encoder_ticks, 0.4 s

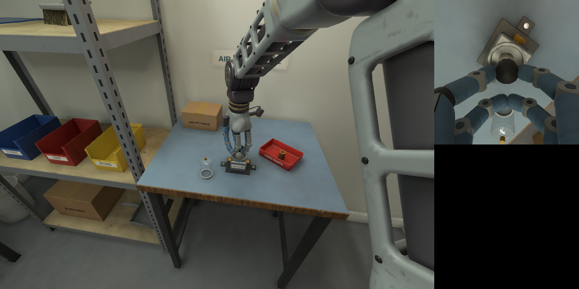R joints -23 30 98 0 52 168, 834 225 96, 1 1 -100, -82 -58 -1, 20, tips 19 -17 147, 18 19 147, -18 6 143, -18 -5 143. Torso joints 320. Camera 324 204 505, 78 13 -61, 16 -99 0
1785,2392,3159,2051,2636,3957,20,19,-17,147,18,19,147,-18,6,143,-18,-5,143,320

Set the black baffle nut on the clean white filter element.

1785,2389,3165,2051,2633,3872,22,19,-18,147,18,20,147,-18,8,143,-18,-6,143,320
